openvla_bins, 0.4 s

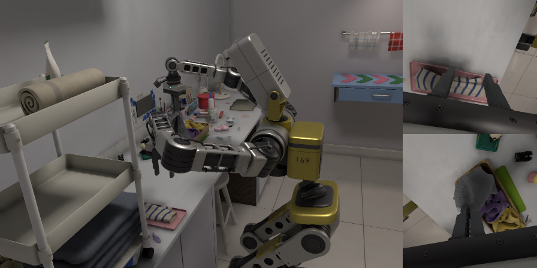R -121 -123 1659, 6 93 38, -70 -23 67, 4. L -137 145 1297, 5 92 38, 93 10 -36, 52. Base. Camera 1492, -6 -93 -37

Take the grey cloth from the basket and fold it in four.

132 75 99 124 90 113 6 128 128 128 128 128 128 120 128 128 128
